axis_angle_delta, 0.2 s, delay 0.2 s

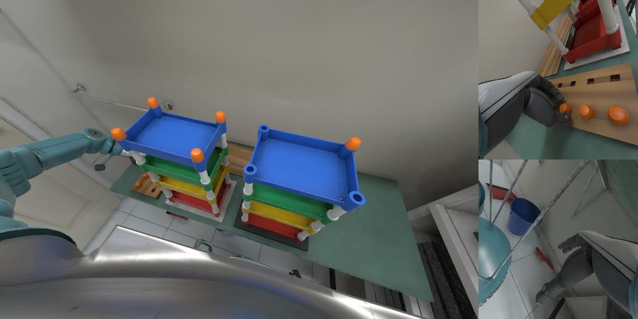R 129 -223 600, 4 -4 -100, 92 38 2, 96, tips 15 -12 123, 21 106 124, 4 106 125. L 408 507 868, 3 -4 -100, -61 79 -5, 30, tips 16 -24 125, 21 -68 126, 4 -69 126. Base. Head 14 53. Camera 109 18 1459, 58 15 -80, 25 -97 0

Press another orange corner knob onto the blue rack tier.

right position: 0.0 0.0 0.0; thumb: 0.0 0.0 0.0; index: 0.0 0.0 0.0
left position: 0.0 0.0 -1.2; rotation: 0.89 -0.23 0.41 0.1; gripper: 0.4; thumb: 0.0 -0.7 -0.1; index: 0.0 1.1 -0.1; middle: 0.0 0.7 0.0
base: 0.0 0.0 0.0
head: 0.1 0.0
